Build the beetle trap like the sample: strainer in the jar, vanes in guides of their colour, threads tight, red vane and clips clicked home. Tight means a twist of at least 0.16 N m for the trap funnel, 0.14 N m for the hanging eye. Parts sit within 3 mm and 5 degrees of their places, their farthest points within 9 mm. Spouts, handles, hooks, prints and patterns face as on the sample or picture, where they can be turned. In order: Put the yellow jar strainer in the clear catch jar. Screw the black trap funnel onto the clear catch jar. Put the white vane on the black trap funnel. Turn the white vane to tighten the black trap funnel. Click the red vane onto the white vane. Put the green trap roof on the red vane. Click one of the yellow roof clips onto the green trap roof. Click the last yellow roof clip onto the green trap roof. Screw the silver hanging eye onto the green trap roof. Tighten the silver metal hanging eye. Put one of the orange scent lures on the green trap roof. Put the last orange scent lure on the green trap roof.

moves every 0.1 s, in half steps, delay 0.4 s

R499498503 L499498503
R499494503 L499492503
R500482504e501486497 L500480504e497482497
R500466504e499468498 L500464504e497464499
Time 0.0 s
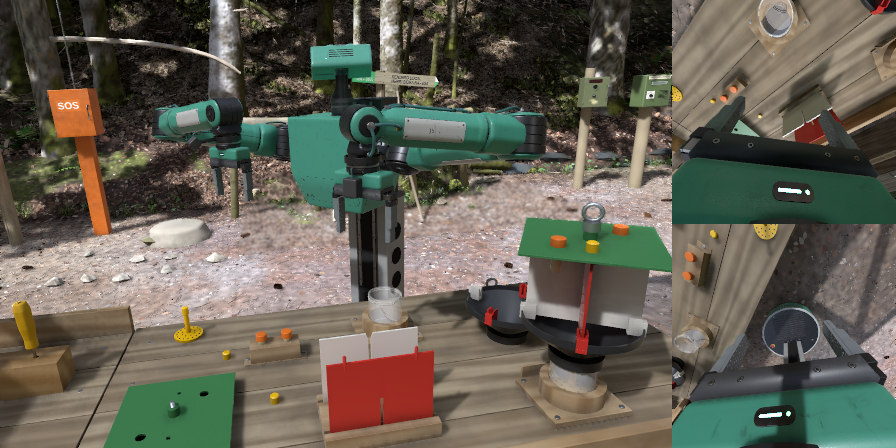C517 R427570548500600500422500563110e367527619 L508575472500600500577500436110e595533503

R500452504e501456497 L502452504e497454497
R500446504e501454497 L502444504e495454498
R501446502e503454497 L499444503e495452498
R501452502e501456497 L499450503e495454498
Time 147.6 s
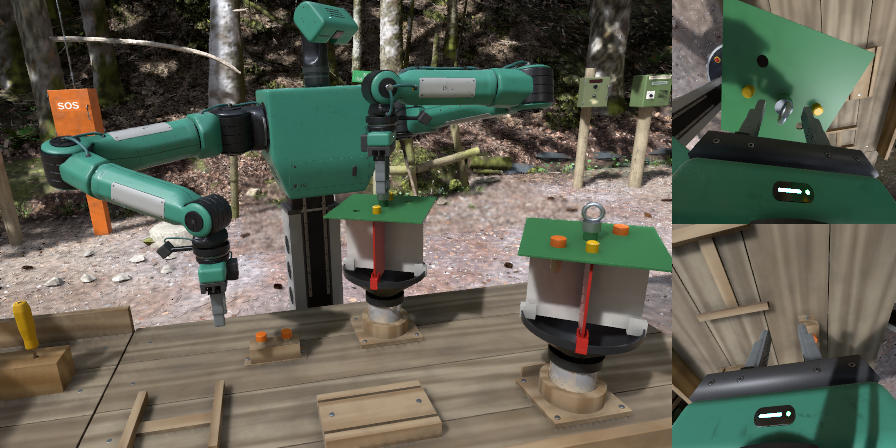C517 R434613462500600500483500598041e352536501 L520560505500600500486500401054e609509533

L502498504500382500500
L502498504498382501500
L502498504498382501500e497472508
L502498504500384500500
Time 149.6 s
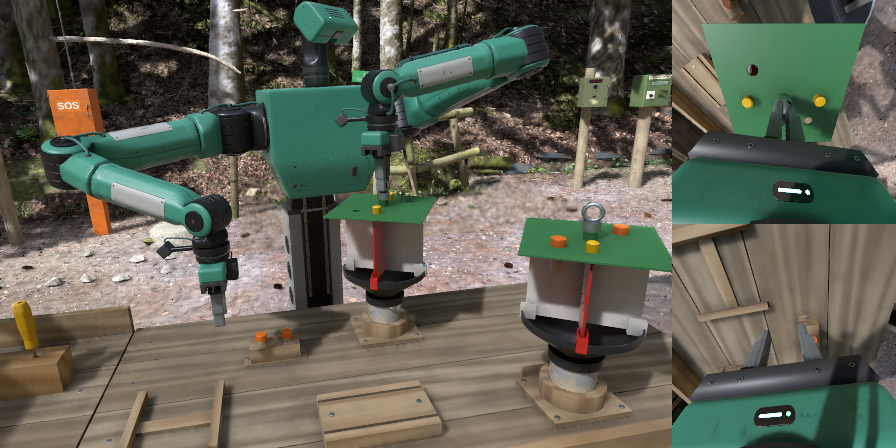C517 R434613462500600500483500598041e352536501 L520560505500600501551499586006e606489538

L502506504500598500500
L502508504500602500500
L501510502500602500500e504532489
L501510502500602500500e502528490
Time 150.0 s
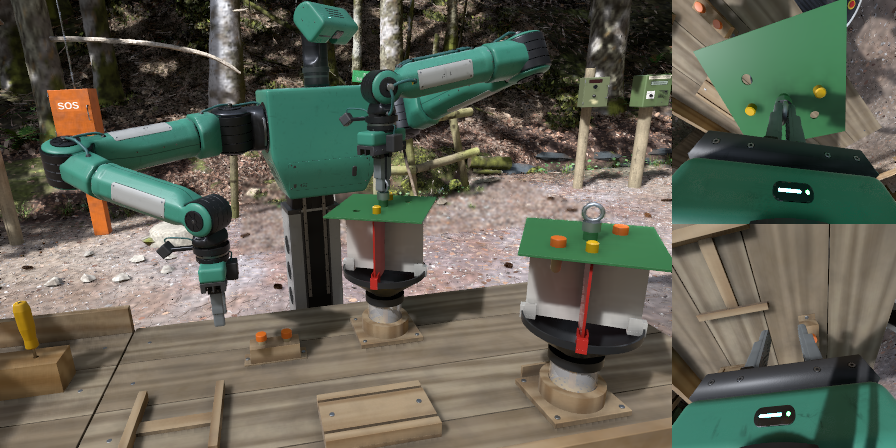C517 R434613462500600500483500598041e352536501 L520560505500600500577499563006e607492537

L502512504500604500500e505532491
L503512503500604500500e506532493
L501512502500604500500e502534490
L501512502500602500500e502534490
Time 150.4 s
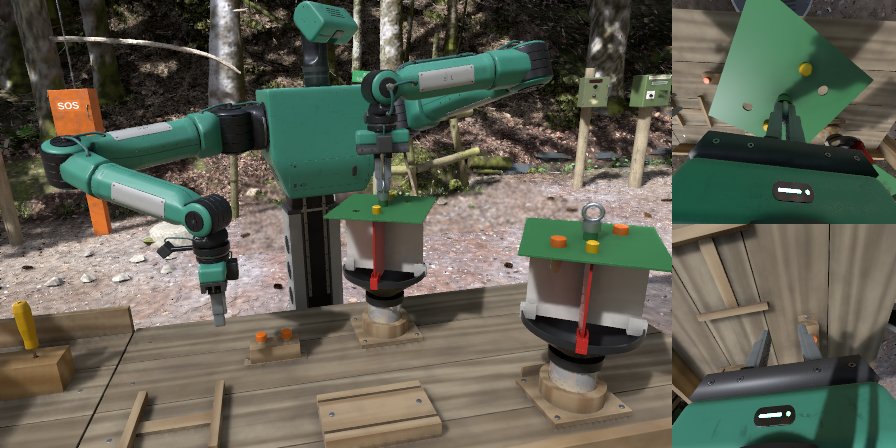C517 R434613462500600500483500598041e352536501 L520560505501600500600500493006e608497536

L502512504500604500500e503532492
L502512504500604500500e501528493
L502512504500602500500e499524494
L501512502500592500500
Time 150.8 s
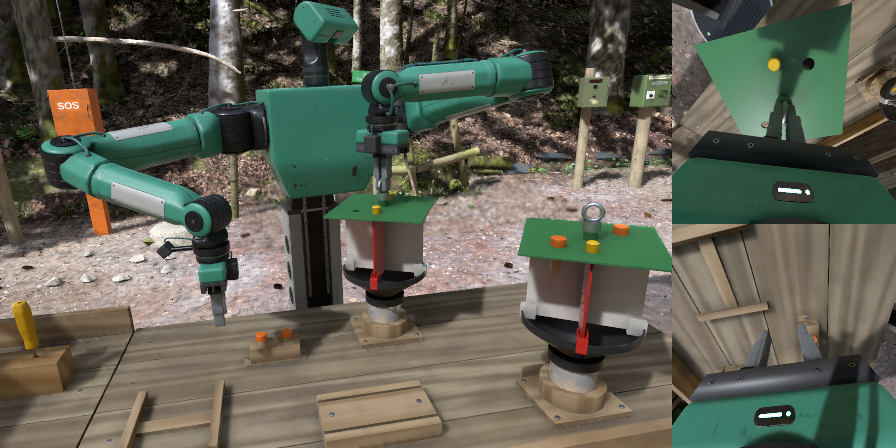C517 R434613462500600500483500598041e352536501 L520560505501600500567500426006e609503534

L502512504500578500500
L502512504500560500500
L502512504500544500500
L502512504500532500500
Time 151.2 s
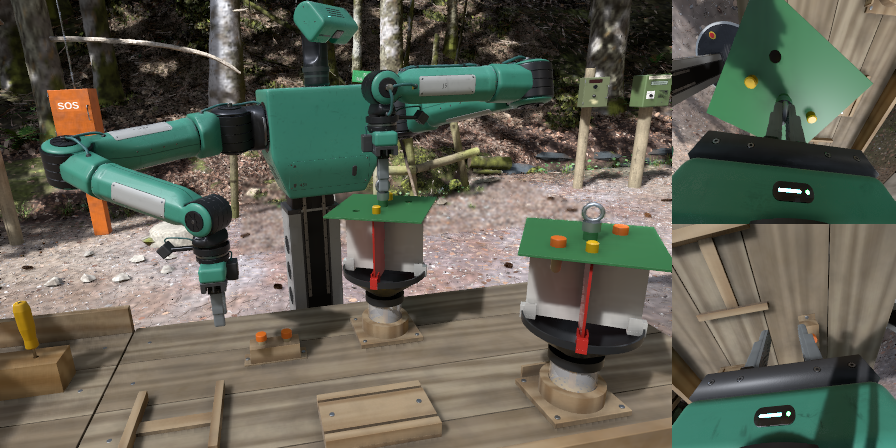C517 R434613462500600500483500598041e352536501 L520560505500600500498500400006e609507533

L502512504500522500500
L502512504502516499500
L502512504502512499500
L502512504500510500500
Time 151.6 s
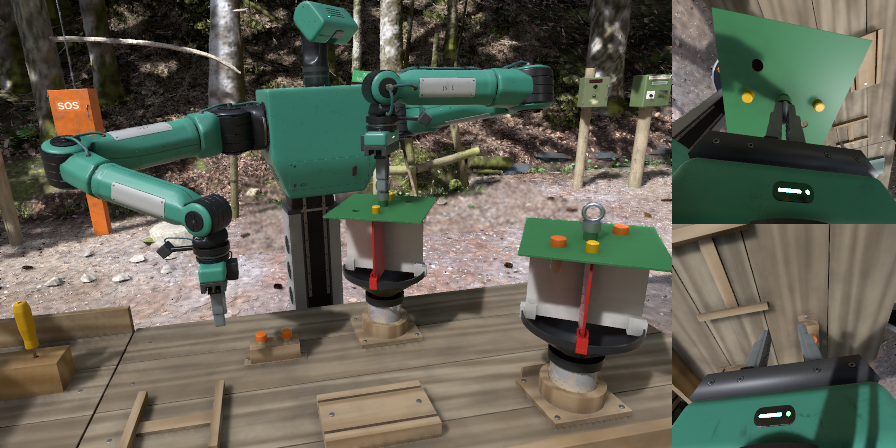C517 R434613462500600500483500598041e352536501 L520560505500600500460500408006e609510533

L502512505500508500500
hold
L502512504
hold
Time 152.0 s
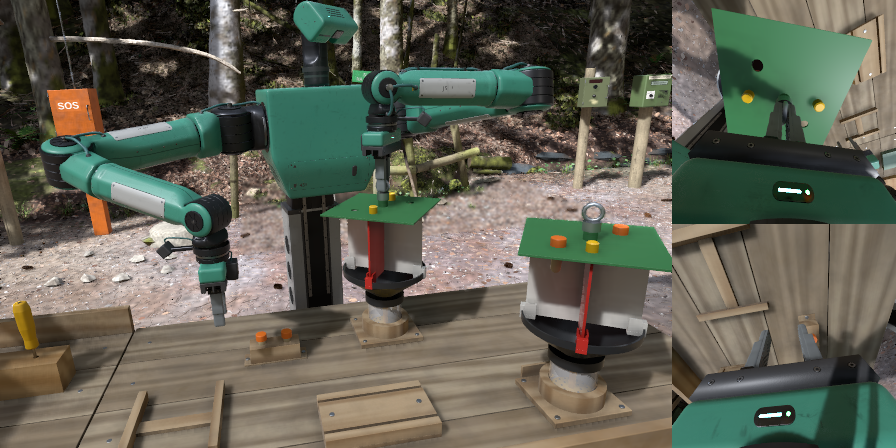C517 R434613462500600500483500598041e352536501 L520560505500600500452500412006e609511532

hold
L502506504
L502500504500502500524
hold
L500498504
hold
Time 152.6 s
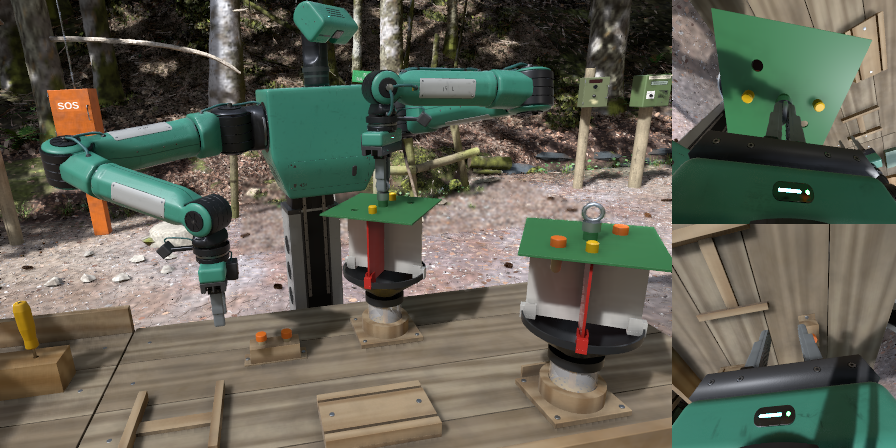C517 R434613462500600500483500598041e352536501 L520560505500600500450500413006e609511532

hold
L502498504
hold
hold
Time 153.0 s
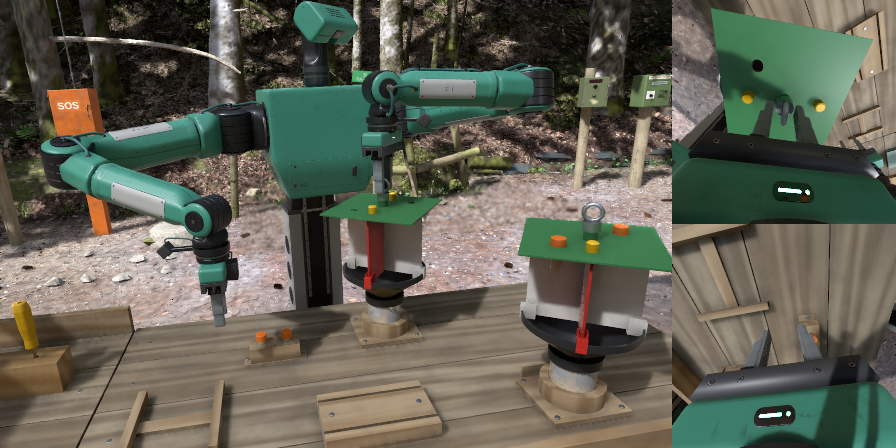C517 R434613462500600500483500598041e352536501 L521560505500600500449500414030e609511532

R509502509 L502486504
R517506519 L502472504
R529512531 L504454500
R541520543 L511438495e500464511
R551532554 L534434483e509466520
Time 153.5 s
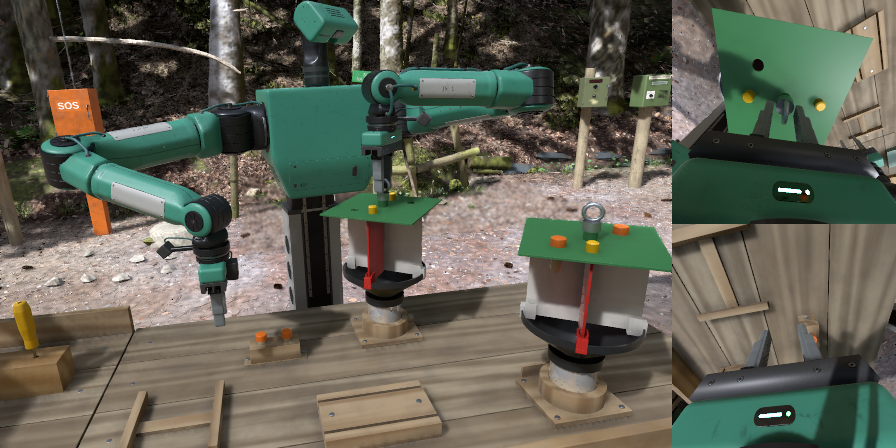C517 R434613462500600500483500599041e352536501 L520560505500600500449500414030e609511532

R552542558 L558438467
R544544548 L573444458
R533542534 L576448455
R518534520 L576450455e520476530
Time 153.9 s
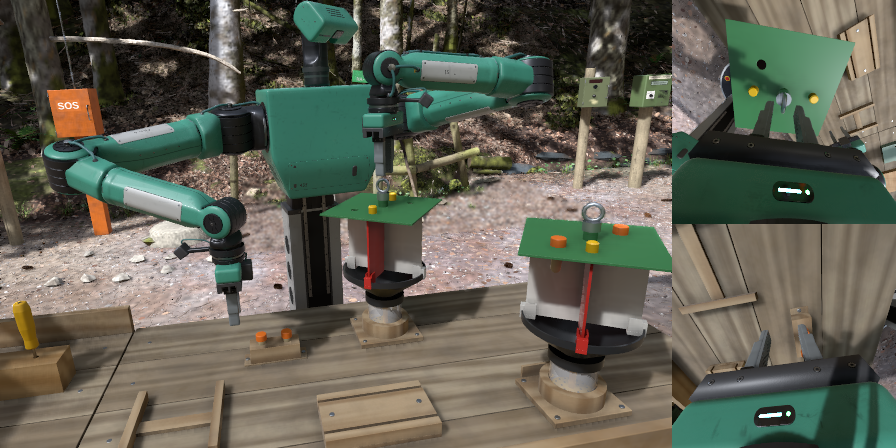C517 R441617469500600500483500599041e355538498 L522549504500600500449500414030e609506534

R505522511 L574450455e515462533
R500510504 L574450455e511466528
R499504503 L576454455e507468525
L580454453e502470519
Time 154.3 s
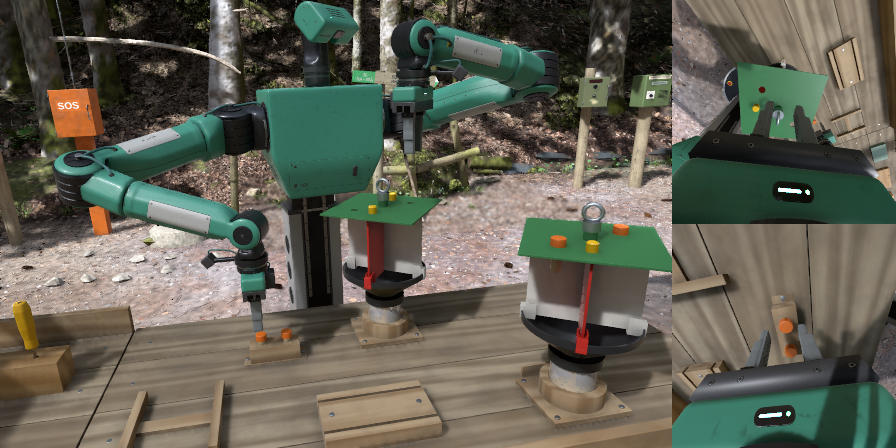C517 R450627478500600500483500599041e361544493 L537537494500600500449500414030e615503540

L578456454e500482511
L572462456e494476507
L561466461e489472505
L543474474
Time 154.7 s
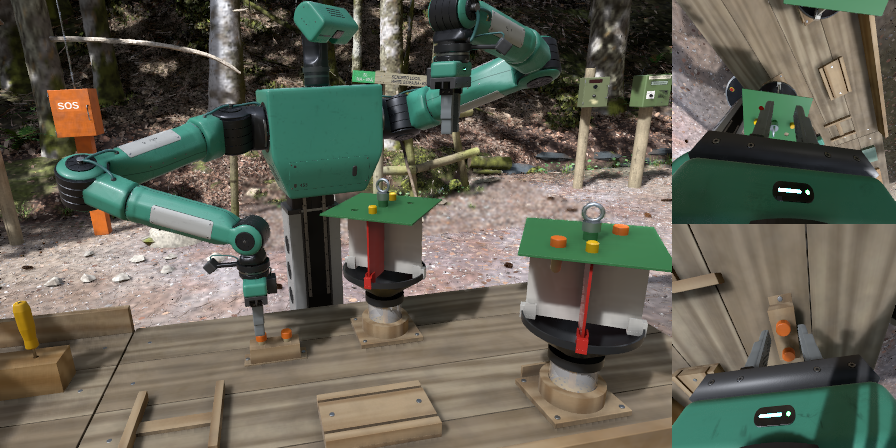C517 R450629479500600500483500599041e362545493 L554526483500600500449500414030e617495547

L525486487
L513494494
L505496498
hold
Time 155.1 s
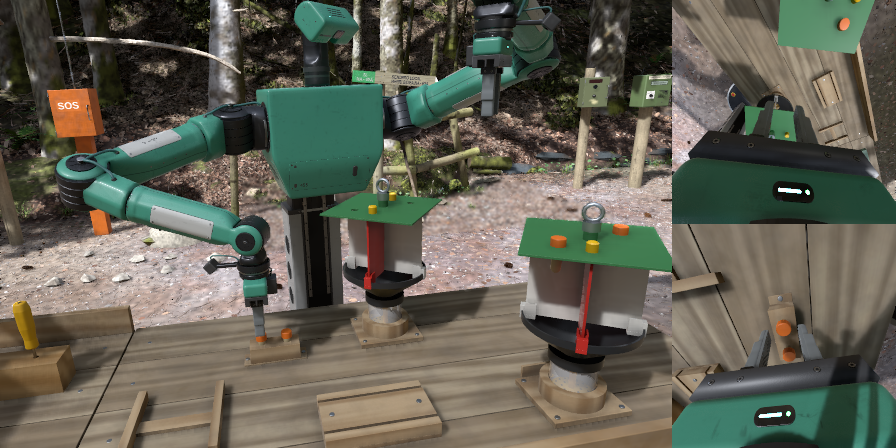C517 R450629479500600500483500599041e362545493 L569518474500600500449500414030e617489550

hold
hold
hold
hold
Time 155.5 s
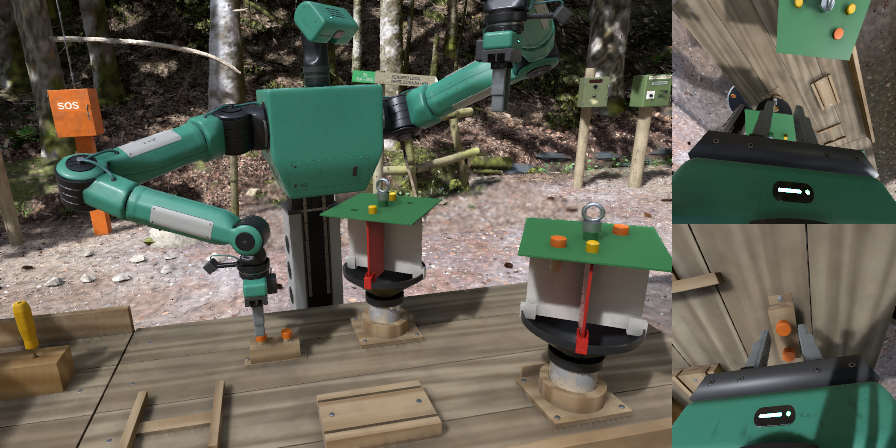C517 R450629479500600500483500599041e362545493 L571517472500600500449500414030e616489549

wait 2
R501510502
R503520501
R503524501e510508493
R501522502e510504493
R499512503
hold
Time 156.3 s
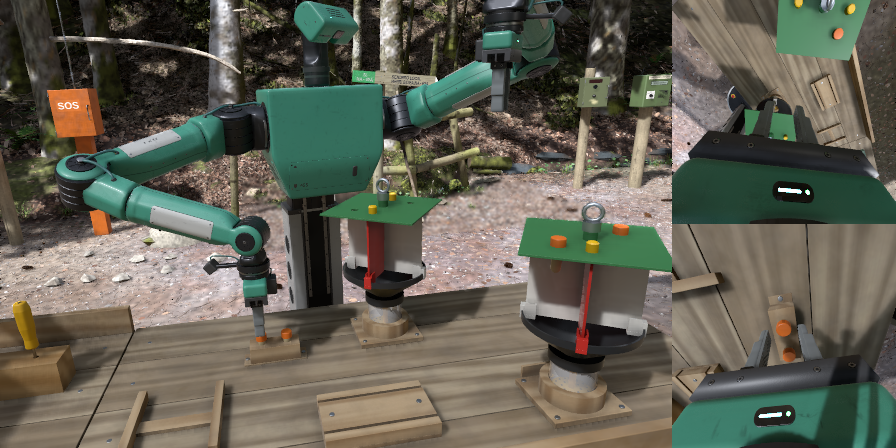C517 R450630479500600500483500599041e362546493 L571517472500600500449500414030e616489549

R501498502
R501498502500500500460
hold
hold
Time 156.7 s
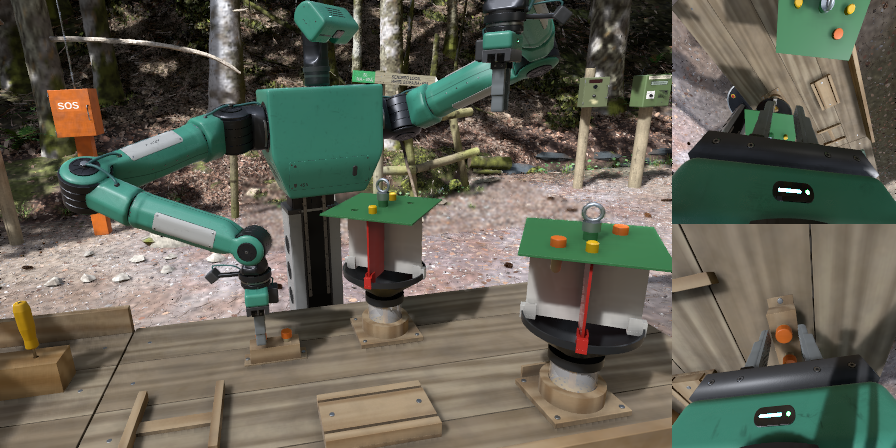C517 R450635478500600500483500599041e364547492 L571517472500600500449500414030e616489549

hold
hold
hold
R501486502
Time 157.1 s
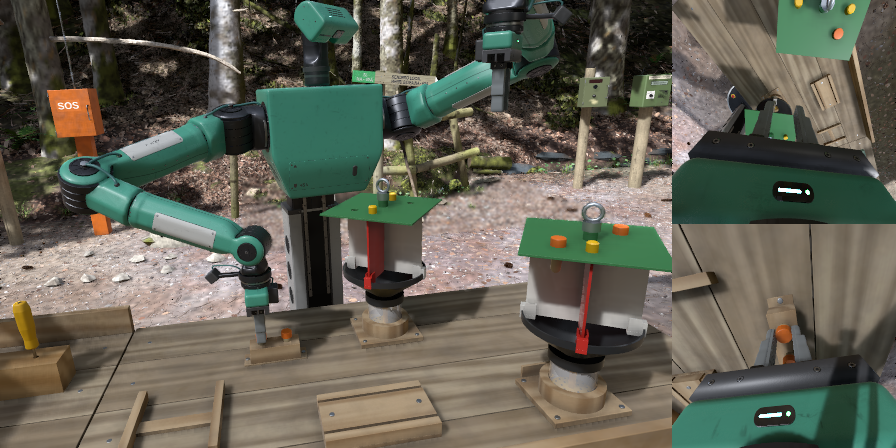C517 R450635478500600500483500599022e364547492 L571517472500600500449500414030e616489549

R501468502
R501448502
R503428501
R513412499
R525402497
R531396497e517458479
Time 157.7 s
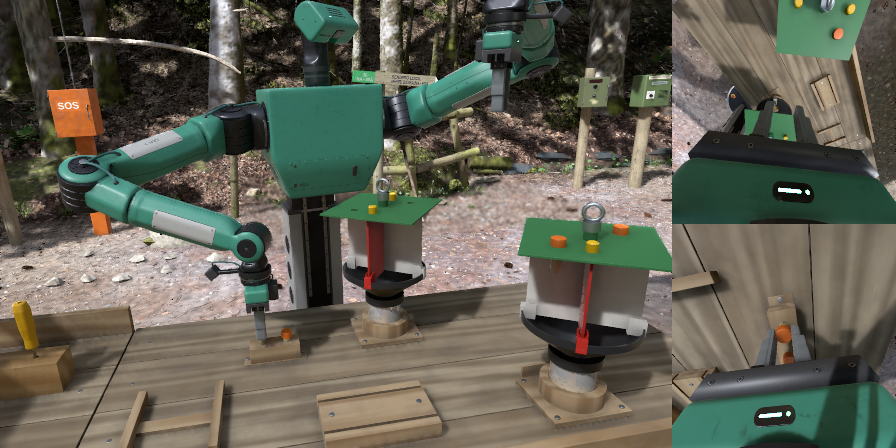C517 R451632478500600500483500599022e363546492 L571517472500600500449500414030e616489549

R537396499
R538398501
R539400504
R542400505
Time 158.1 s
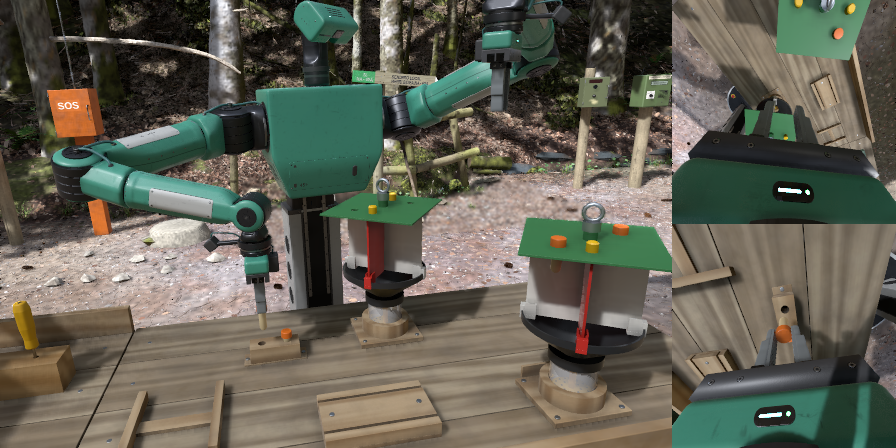C517 R453614478500600500483500599022e363540491 L571517472500600500449500414030e616489549

R547402507
R551402510e552450470
R551404512
R556408517
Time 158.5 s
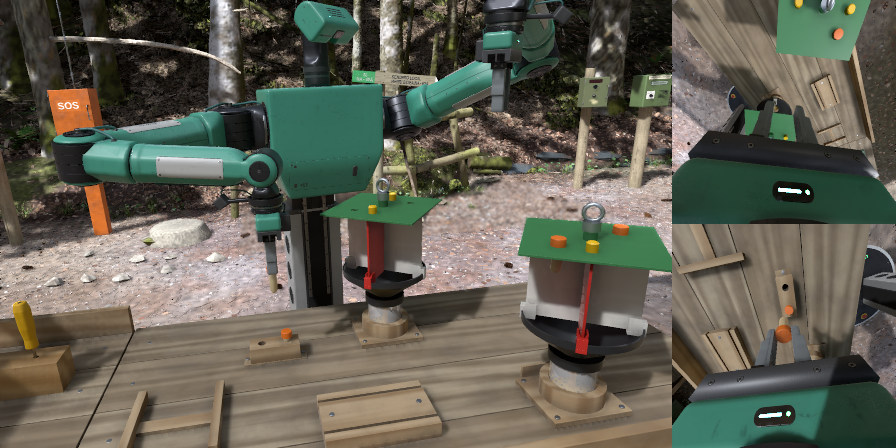C517 R461591478500600500483500598022e368531486 L571517472500600500449500414030e616489549

R560414521
R565420528
R570426534
R577440544
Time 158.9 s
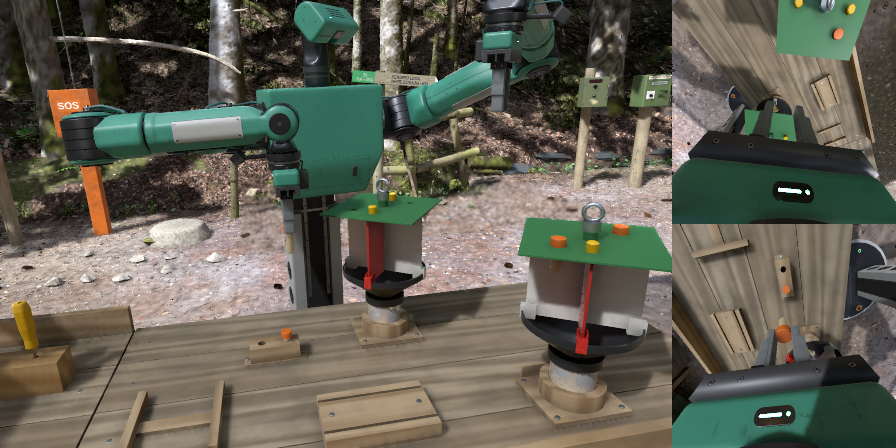C517 R472570480500600500483500598022e379521480 L571517472500600500449500414030e616489549

R580456551e591460483
R576486556e588474486
R567510555e578490489
R542524540
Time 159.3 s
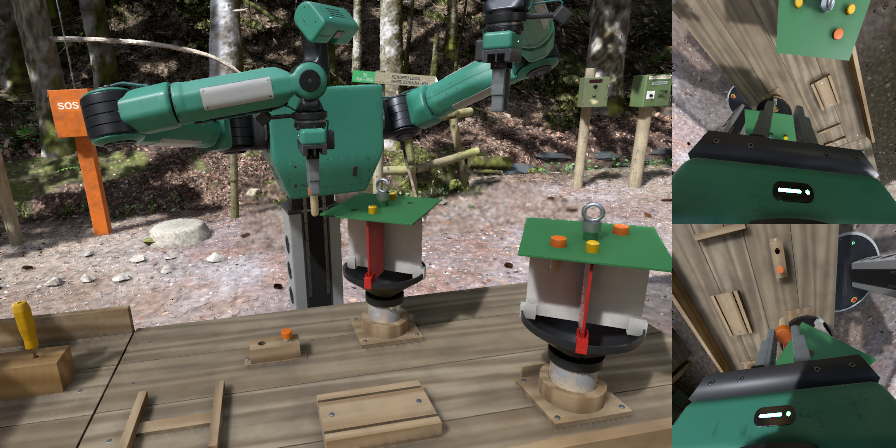C517 R486552485500600500483500598022e394511475 L571517472500600500449500414030e616489549

R517524519 L496498502
R502516505
R497508503
hold
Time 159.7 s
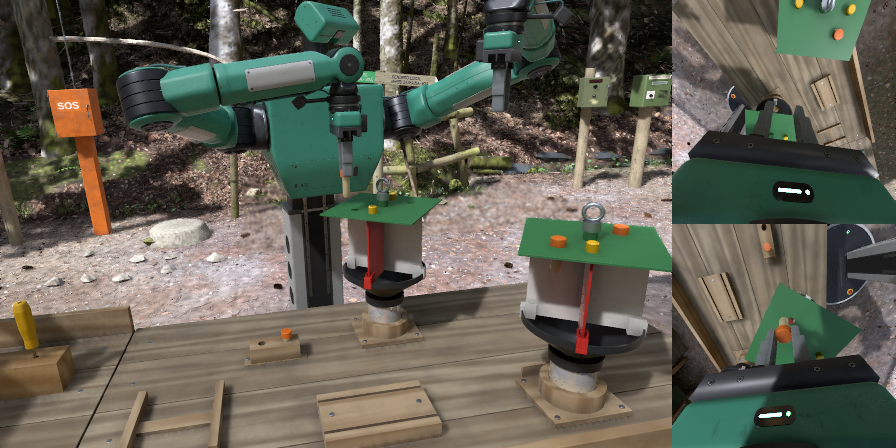C517 R502549497499600500482500598022e413505472 L571517472500600500449500414030e616489549

hold
hold
R498510501
R499520503
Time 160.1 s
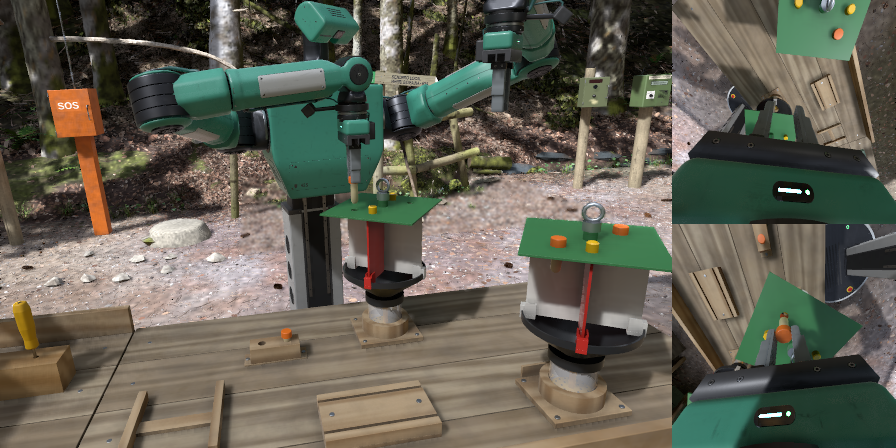C517 R505552499500600500483500598022e417506471 L571517472500600500449500414030e616489549

R499528503
R499534503
R497542503
R498548501
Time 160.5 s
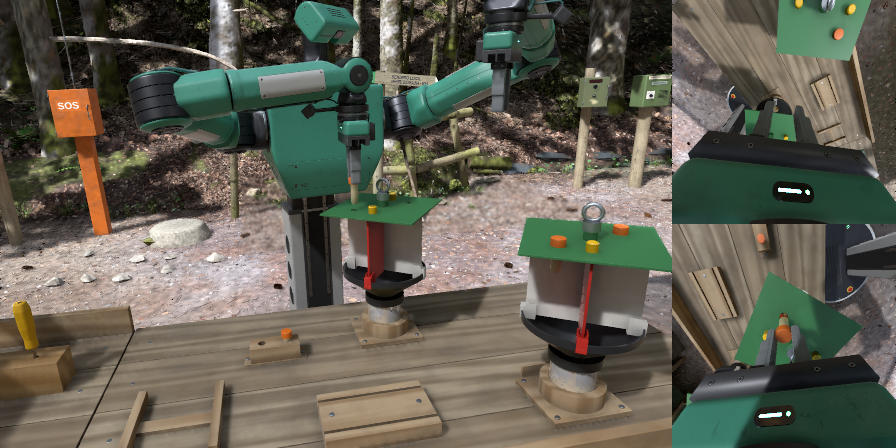C517 R505553499500600500482500598022e417507471 L571517472500600500449500414030e616489549

R498540501
R497524503
R497510503
hold
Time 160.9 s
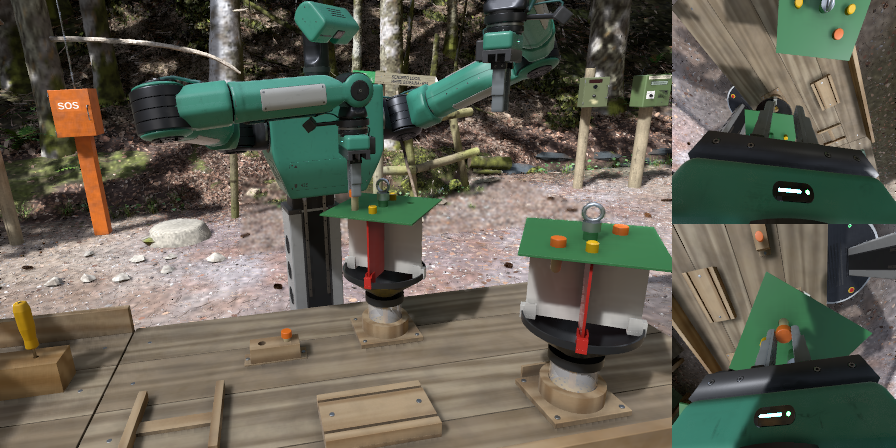C517 R505561499500600500483500598022e417511470 L571517472500600500449500414030e616489549

hold
hold
R498500501500500500516
hold
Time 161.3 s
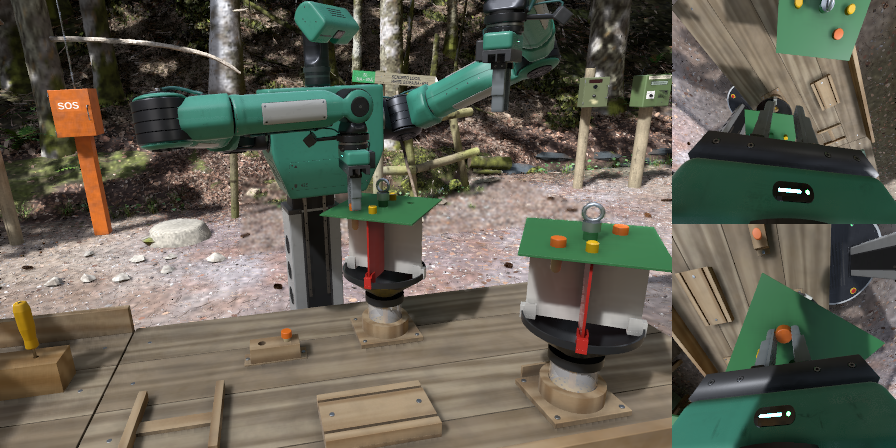C517 R505568499500600500483500598022e417515470 L571517472500600500449500414030e616489549

R499498503
hold
hold
hold
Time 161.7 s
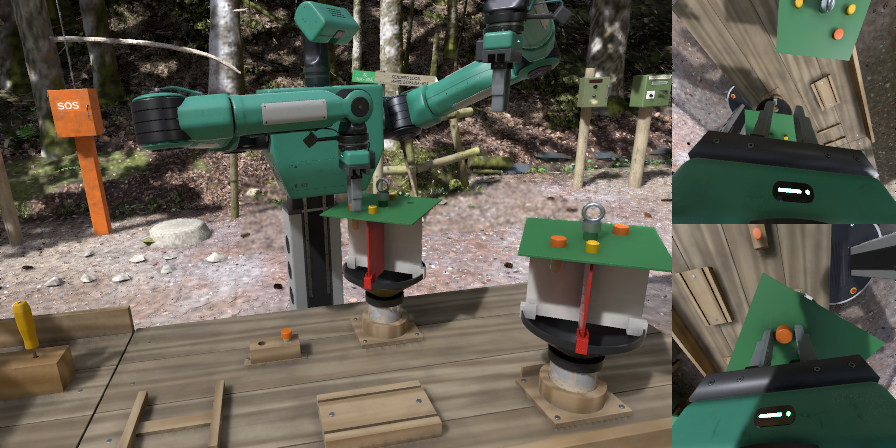C517 R505568499500600500483500598038e417515470 L571517472500600500449500414030e616489549

R498486501
R495472498
R481460482
R462458464
R441472448
R425494437e415508516
